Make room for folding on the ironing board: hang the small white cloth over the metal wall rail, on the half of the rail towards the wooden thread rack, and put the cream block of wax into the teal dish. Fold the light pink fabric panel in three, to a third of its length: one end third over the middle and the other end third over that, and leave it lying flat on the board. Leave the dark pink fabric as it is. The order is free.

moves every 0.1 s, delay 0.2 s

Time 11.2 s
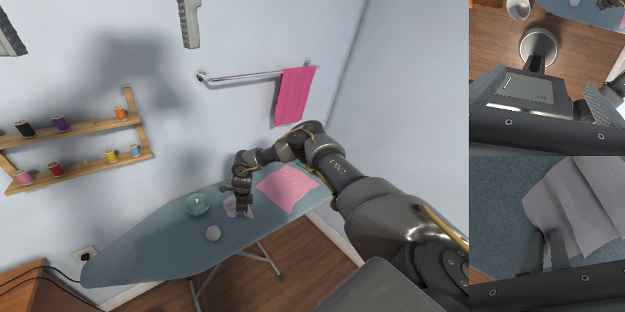C536 R508674376500600501503499600005e554567359 L477504291500600500588500548110e436469236

hold
R501503498499500500495
hold
hold
hold
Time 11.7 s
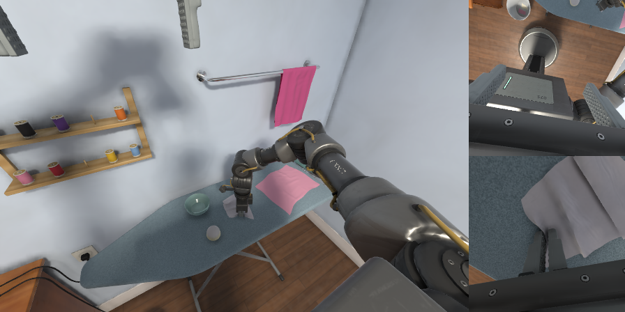C536 R508674376500600501503499600006e554567359 L477504291500600500588500548110e436469236

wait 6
R501499500
R501490500
R500481502
R499475503
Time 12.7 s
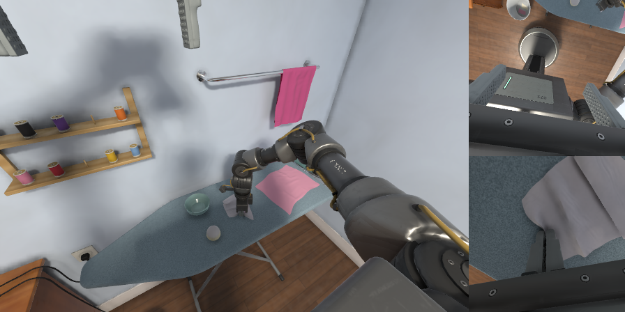C536 R508673376500600500503500600001e554566359 L477504291500600500588500548110e436469236

R500469503
R500460505
R500452507
R500447509
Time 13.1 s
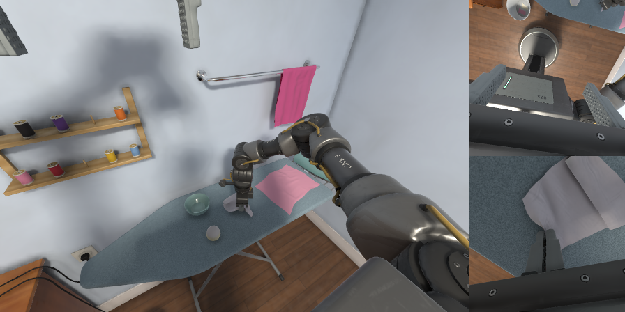C536 R508664377499600500503500600001e556560359 L477504291500600500588500548110e436469236

R501445509
R502446508e504463495
R502446508501499499500e503464494
R502445509503499500500e506467493
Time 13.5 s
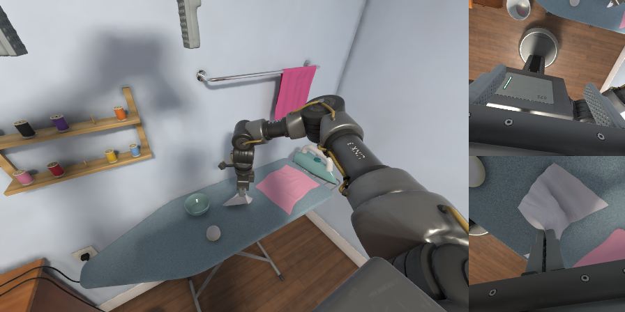C536 R508640381499600500503500600001e560543357 L477504291500600500588500548110e436470236

R503444511507498501500e513467491
R504444512512496503500e520468489
R505445513516495504500e523464485
R506445513517494504500e523462482
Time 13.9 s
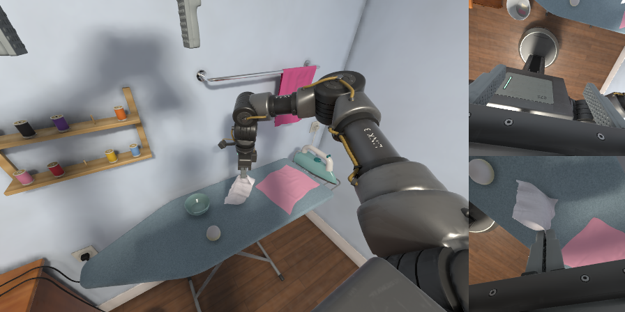C536 R510620385499600505502495600001e563533355 L477504291500600500588500548110e437469236

R507445513516495504500e522467482
R506443513516495504500
R506444513516495503500
R506444513517495503500
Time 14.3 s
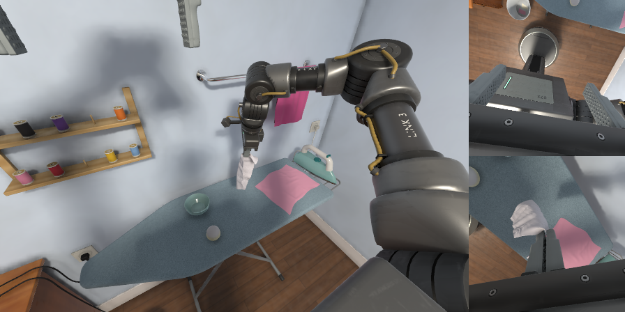C536 R512594391491595530495470595001e575516346 L477504291500600500588500548110e436470236

R506444513517495504500
R506444512516495504500
R506443513516495504500e521486483
R505443512517495504500e519487483
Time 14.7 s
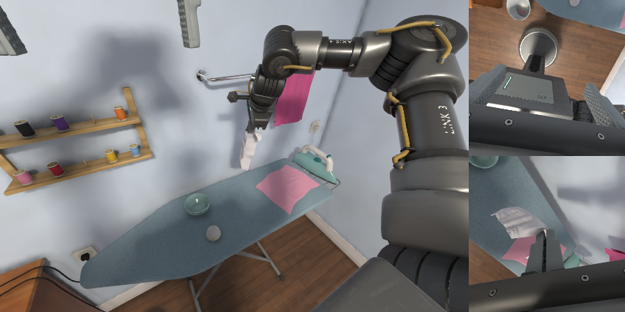C536 R515570396483585550490448585001e584509340 L477504291500600500588500548110e436469236

R505443512517495504500e519490484
R506442512517494504500
R506442512516494504500
R506442511516495504500
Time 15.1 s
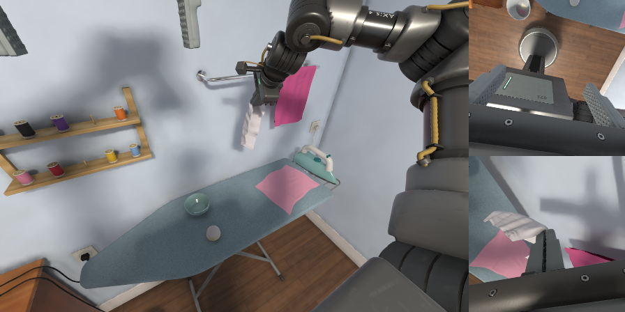C536 R517546401474570567487429569001e592505333 L477504291500600500588500548110e436469236

R506442511517495504500
R505441511517495504500
R506441511517495504500
R506441510517495504500
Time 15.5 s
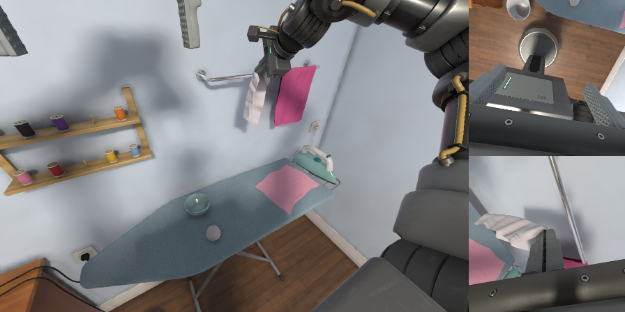C536 R520522406465551579487414550001e598504329 L477504291500600500588500548110e436469236

R506443510517495504500
R505445509516495504500
R505454508513496504500
R503466505510497503500
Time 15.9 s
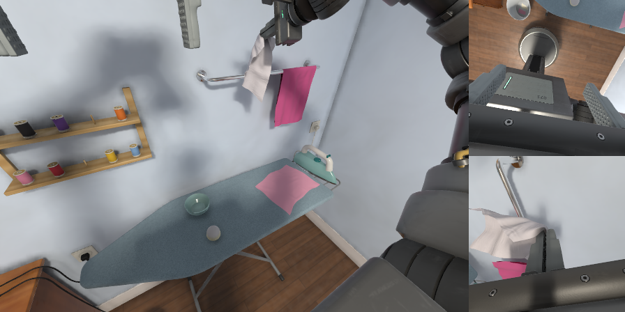C536 R522501410458532585489405530002e601504327 L477504291500600500588500548110e436469236

R502480503506498502500
R500491501
R499498500501500500500
hold
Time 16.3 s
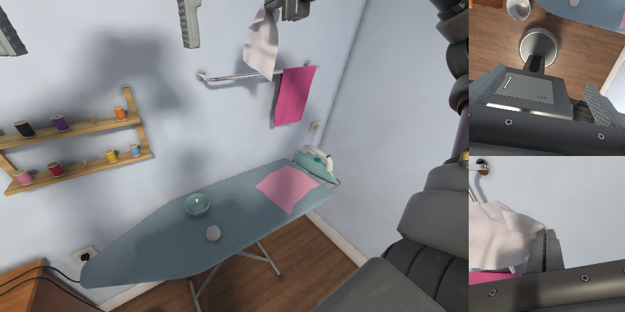C536 R524486412453518586492402516002e602505327 L477504291500600500588500548110e436469236

hold
hold
hold
hold
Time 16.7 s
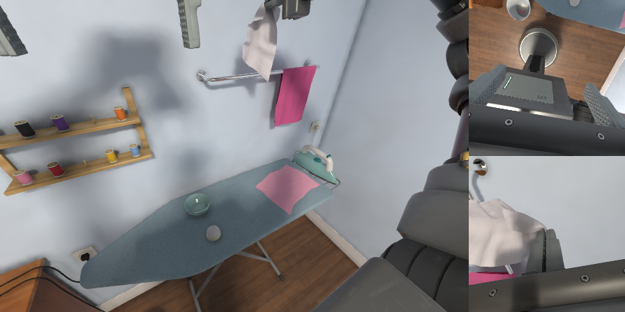C536 R523485412453517586492402515002e602505327 L477504291500600500588500548110e436469236

hold
hold
hold
hold
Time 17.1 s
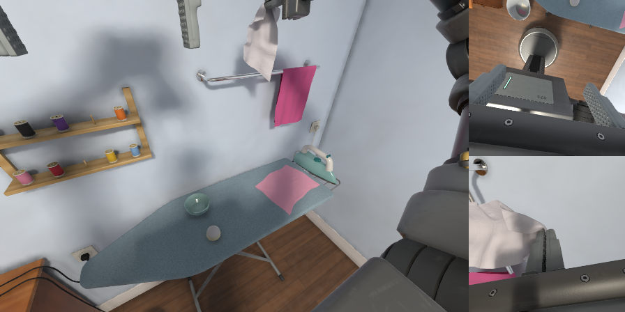C536 R523486412453517586492402515002e602505327 L477504291500600500588500548110e436469236

hold
hold
hold
hold
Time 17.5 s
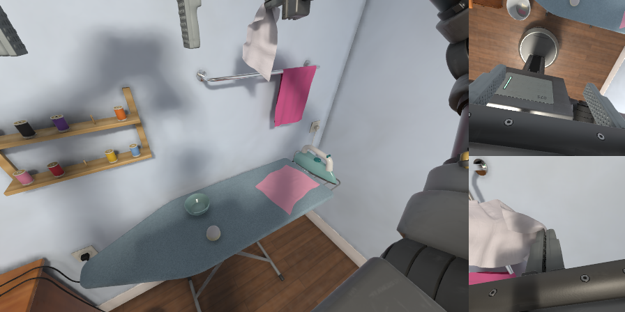C536 R523486412453517586492402515002e602505327 L477504291500600500588500548110e436469236

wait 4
R499499502
R496496511e492495501
R491493522e483491505
R485490534
R480489542
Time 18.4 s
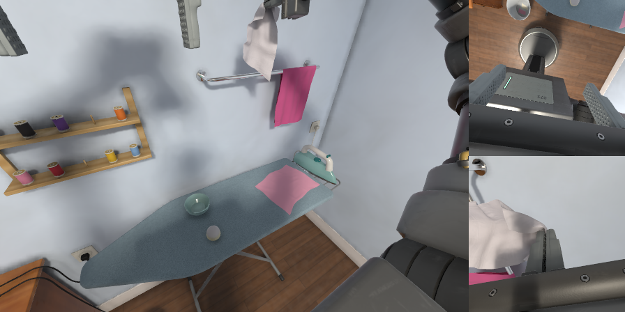C536 R523485414452517586492402515002e601504327 L477504291500600500588500548110e436469236

R480491541
R482493537
R484496532
R484498530
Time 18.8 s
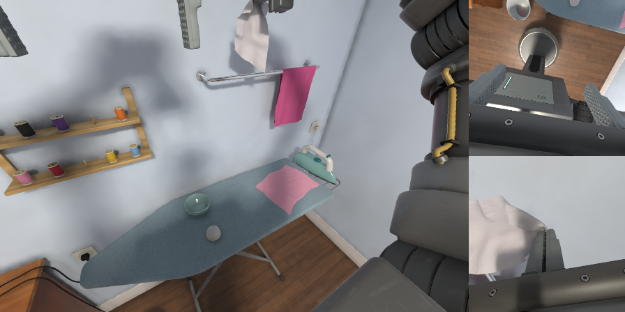C536 R516481429452518586491402516002e587500332 L477504291500600500588500548110e437469236

R484499530
R484502529
R487513522
R491525513
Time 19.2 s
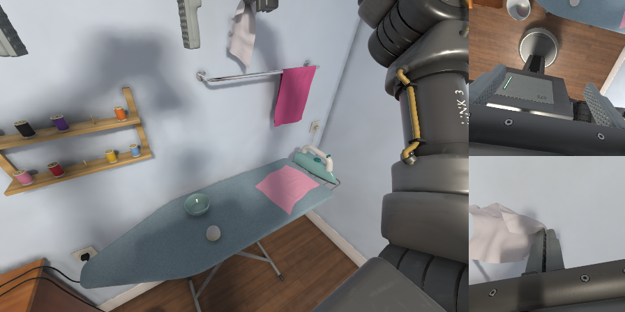C536 R508480444452518586491402515002e566500338 L477504291500600500588500548110e436469236

R498533505
R504536500
R504537497
R502537497
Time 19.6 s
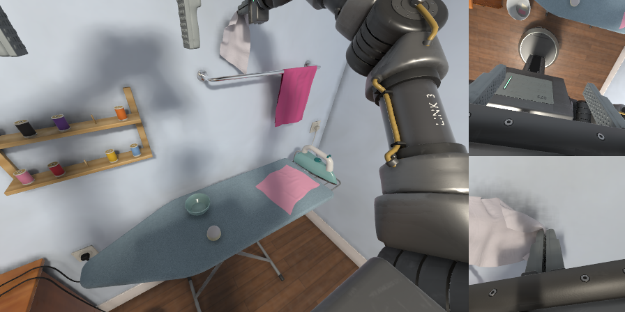C536 R506491449453517586491402515002e571506342 L477504291500600500588500548110e437469236

R499538497
R499538497
R503534492
R509530486
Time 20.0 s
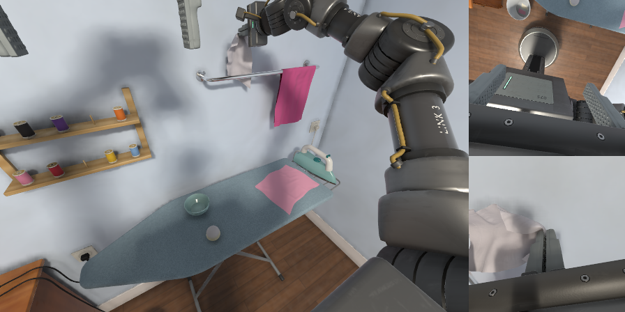C536 R506507448453517586492401515002e580514344 L477504291500600500588500548110e436469236

R514523478
R516517473
R516514470
R514514472e528507488
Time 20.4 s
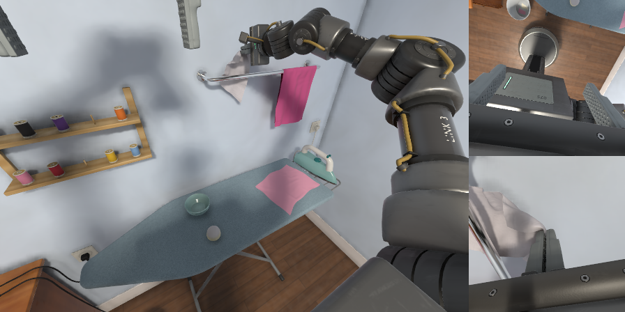C536 R510518441453517586492401515002e592520342 L477504291500600500588500548110e436469236

R512518474
R511521478
R510526483
R508529488
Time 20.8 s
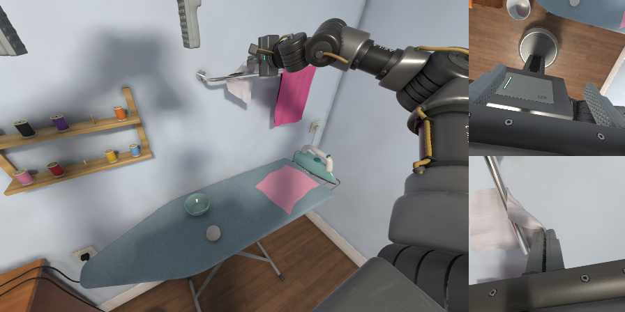C536 R516525430453517586492401515002e603524338 L477504291500600500588500548110e436470236

R504530493
R500530497
R498529502
R496526506
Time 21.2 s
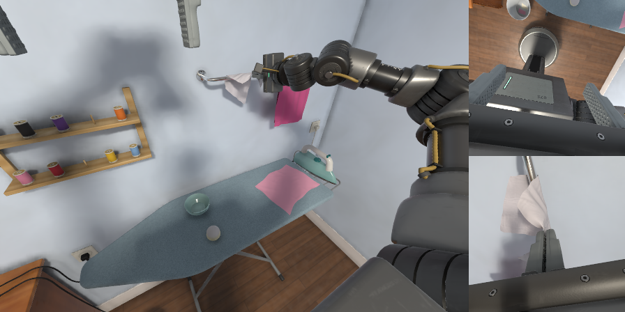C536 R518535426453517586492402515002e608529337 L477504291500600500588500548110e436469236

R495523507
R496519506500500500533
R498511504
hold
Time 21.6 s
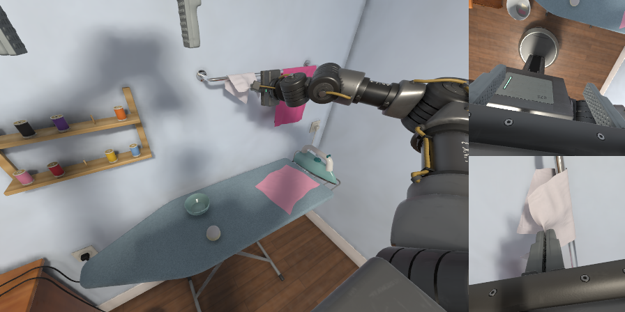C536 R517547428453517586491402515002e608535339 L477504291500600500588500548110e436469236

hold
hold
hold
hold
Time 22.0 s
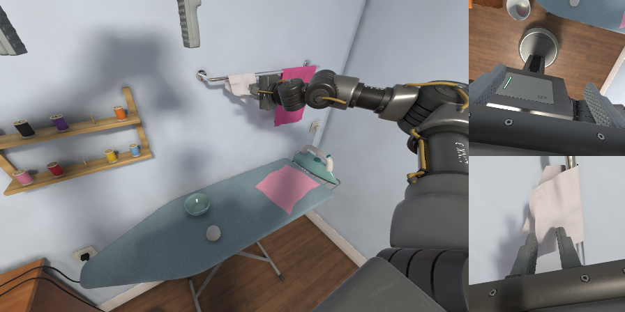C536 R517549429453517586492402515035e607536340 L477504291500600500588500548110e436469236

hold
R505502491
R510504481e515503490
R515506474
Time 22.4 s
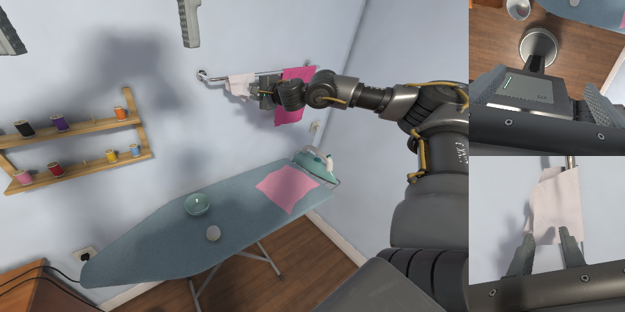C536 R517549428453517586491402515035e608536339 L477504291500600500588500548110e436469236

R516506471
R516507471
R515506473
R512506478
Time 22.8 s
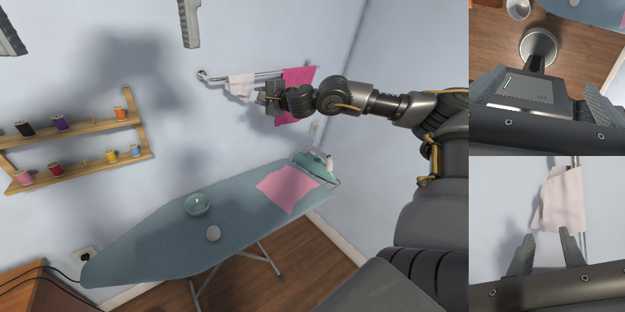C536 R522552419453517586492402515035e615539334 L477504291500600500588500548110e436469236

R508505483
R504502491
R501500497
hold
